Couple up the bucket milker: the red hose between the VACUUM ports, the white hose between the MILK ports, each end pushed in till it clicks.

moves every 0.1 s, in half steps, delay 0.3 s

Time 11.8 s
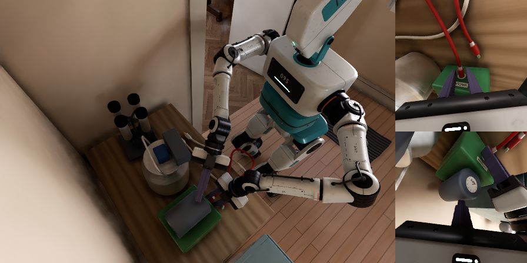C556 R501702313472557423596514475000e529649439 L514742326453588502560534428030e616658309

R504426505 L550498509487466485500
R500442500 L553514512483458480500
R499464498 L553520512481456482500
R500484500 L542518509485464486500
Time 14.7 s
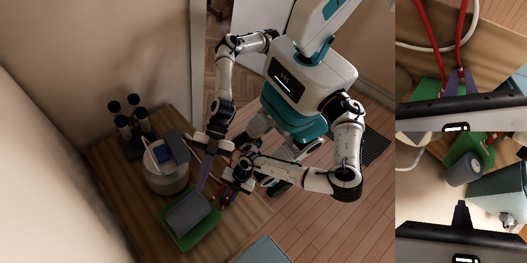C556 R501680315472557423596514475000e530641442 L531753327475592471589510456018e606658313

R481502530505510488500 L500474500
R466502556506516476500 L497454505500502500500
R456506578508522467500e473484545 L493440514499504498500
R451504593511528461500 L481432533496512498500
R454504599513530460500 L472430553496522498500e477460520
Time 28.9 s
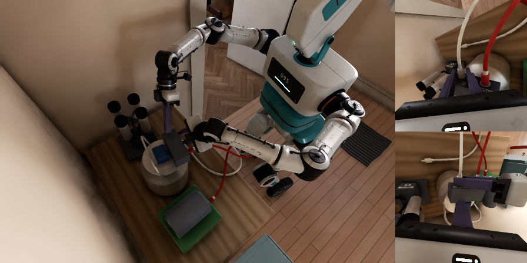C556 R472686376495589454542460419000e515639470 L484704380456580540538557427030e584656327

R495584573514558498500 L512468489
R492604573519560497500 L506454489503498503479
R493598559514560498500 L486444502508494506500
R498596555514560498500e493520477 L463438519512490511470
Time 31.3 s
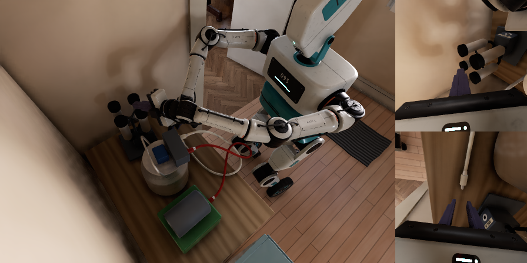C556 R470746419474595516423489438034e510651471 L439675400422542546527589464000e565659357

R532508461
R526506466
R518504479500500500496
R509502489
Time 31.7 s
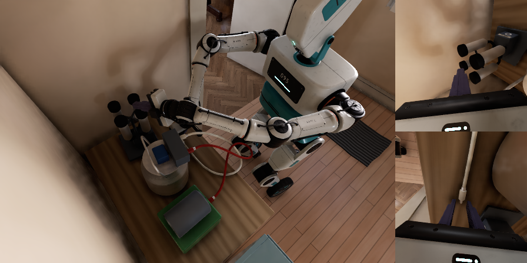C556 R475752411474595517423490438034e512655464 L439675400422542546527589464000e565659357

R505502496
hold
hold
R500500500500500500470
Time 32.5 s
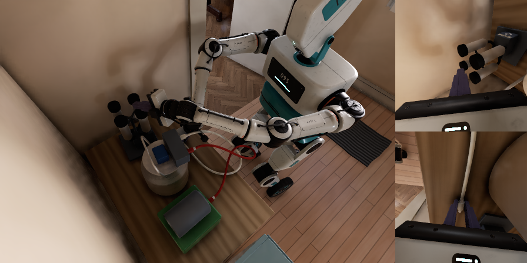C556 R481753405474595516423490437019e514656460 L439675400422542546527589464000e565659357

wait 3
R495498504
R491496508
R482494521
R474494534
R465492542500496500500
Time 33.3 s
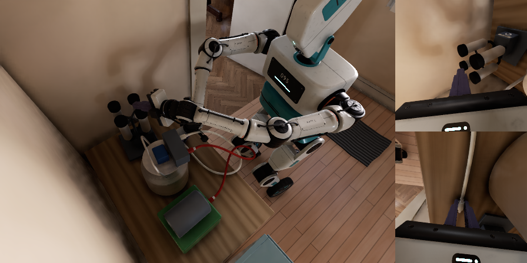C556 R480753405474595516423490437018e514656460 L439675400422542546527589464000e565659357

R463492543503490500500
R465488536506476498500e486506539
R471484525509460498500
R476484518511450498500
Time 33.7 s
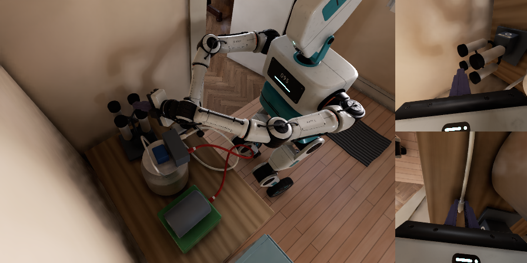C556 R475752412473595516424490436018e512655466 L439675400422542546527589464000e565659357

R478482511511444498500 L500498500
R479482510512444495500
R479482510512444495500
R479488510513442497500
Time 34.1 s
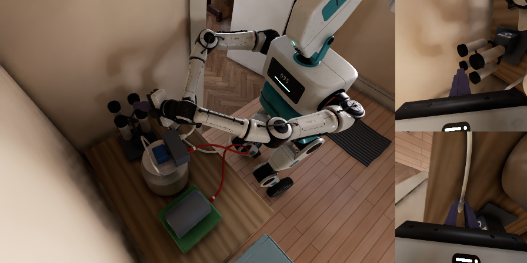C556 R468749418470594516443496418018e510655472 L439675400422542546527589464000e565659357

R481492509513442497500
R482494510513442497500
R479496510513444497500 L500502500
R479498510513444497500 L500506500
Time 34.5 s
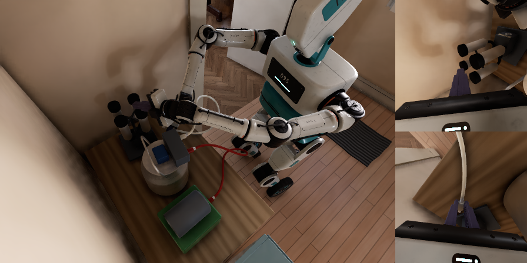C556 R464746420467594511483505402018e509653478 L439675400422542546527589464000e565659357

R480500507513446497500 L500510500
R476502500511456498500 L500518500
R471502494507468499500 L500522500
R475502490504482499500 L499520498
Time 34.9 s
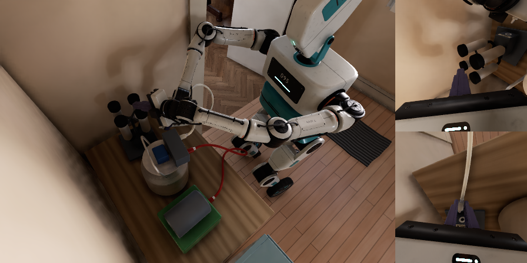C556 R459745422465594506525515404018e508653483 L439676400422542546527589464000e565659357

R482502492 L500514500
R490500495
R496500498 L500502500
hold
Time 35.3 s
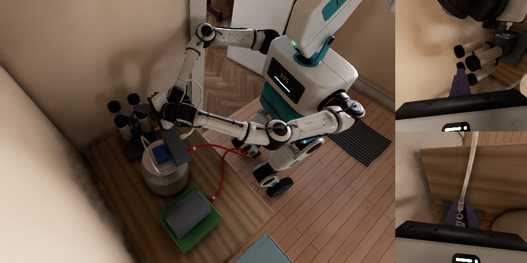C556 R454745421465594503548520415018e508655483 L439680400422542546527589464000e565661356

hold
hold
hold
hold
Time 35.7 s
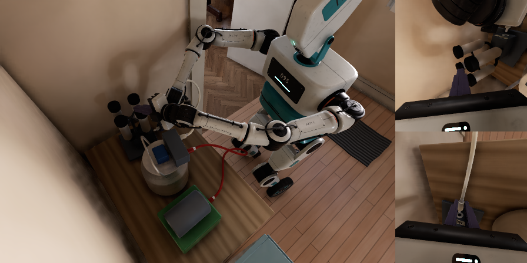C556 R453745421465594503548521415018e508656481 L439680400422542546527589464000e565662356

hold
R496500495 L502510499
R489500491500498500500 L503522500
R488500489 L502526499
R491500492 L500520500
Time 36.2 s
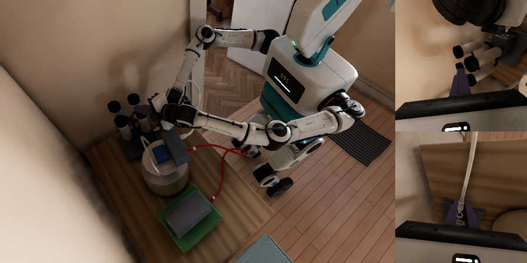C556 R453745421465594503548521415018e508656481 L439681400422542546527589464000e565662356

R489498494 L500520500
R485500492 L500528500
R480502489500500500500 L500536500
R470500484498500504500 L500542500
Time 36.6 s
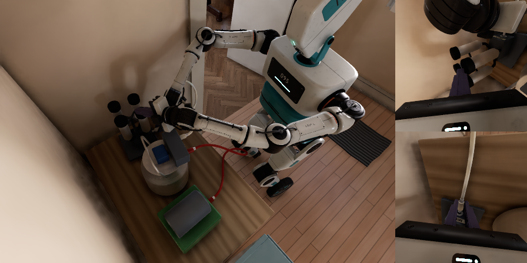C556 R451745419465594503549521415018e508657479 L439684400422542546527589464000e565664354

R464500481
R463498479497498505500
R466498482
hold
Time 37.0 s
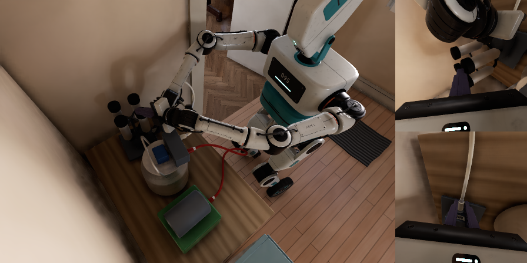C556 R448745417466594503549521415018e508659475 L439684400420539546524591466000e565666353

R471498482 L500542500
hold
hold
R475498487 L504542505
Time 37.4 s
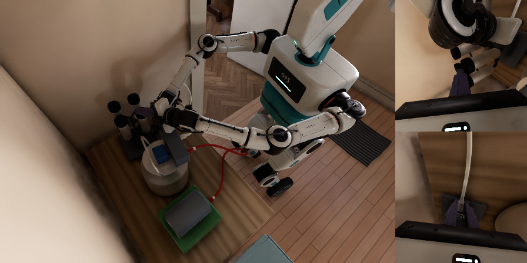C556 R446746417467594505549521415018e509661472 L439684400420538546524591466000e565666353

hold
hold
R490498495495500504500 L504530505
R501498502495500504513e497482518 L504518505e497484505
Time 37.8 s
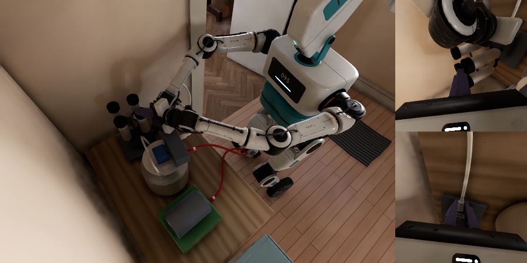C556 R445746416466594504549521416018e509661472 L438684399419538545524591466000e565666353

R504498502e496484511 L504504505
L505492503
R506490500500500500500 L507480502
R511478501 L507470496499500498510
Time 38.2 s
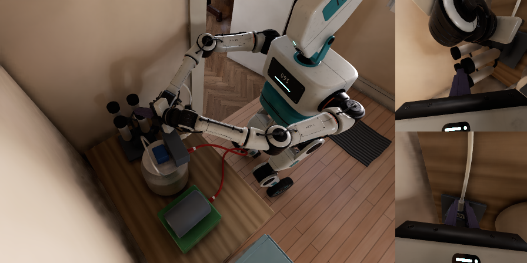C556 R445746416466594503549521415018e508660474 L438684399420539546525591466000e565665353

R514466501498502504500 L522462492500500500506
R514462501497504508500 L540456491500500500516
R510470502493508519500 L567458492
R504484505488512529503e501476531 L590468493500502500519e558452415
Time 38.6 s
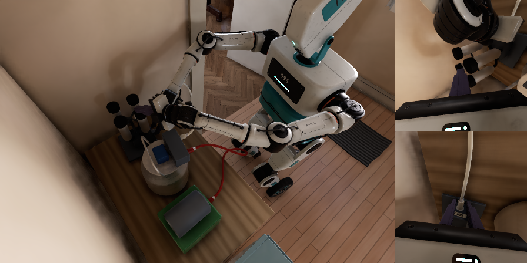C556 R447743416464593502549521415031e508657475 L440680399422542546527589464000e565661354

R501498507486514536500e495502534 L601478494
R498500507485516540500 L608482496499502498512
R498502507483516541500 L609482498
R498500507483516541500 L608480496502500499513
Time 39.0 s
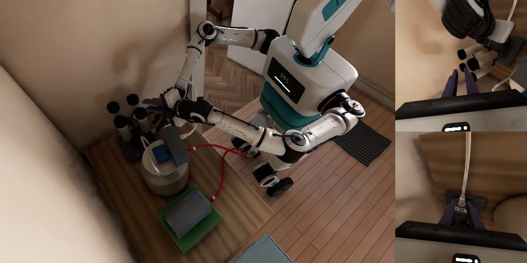C556 R449737417451587499541522412034e509651482 L453672398421542545527589464029e575653339

R499502508483516541500 L604482494e577470454
R499500508481514543504e495538486 L597484495500502497504e573476462
R499498508482514540500 L572488498e554486474
R499498508483514536500 L545492500
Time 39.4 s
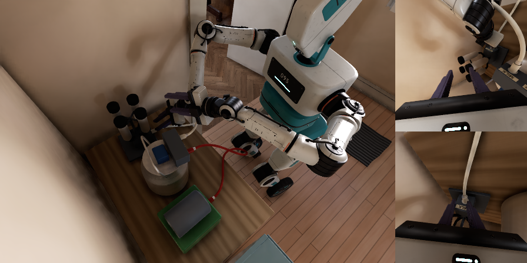C556 R448737418430571497526522406034e508653484 L473668396421542545527589464051e592643324

R500498506488510529500 L521496500
R500500503493506519500
hold
R501500502
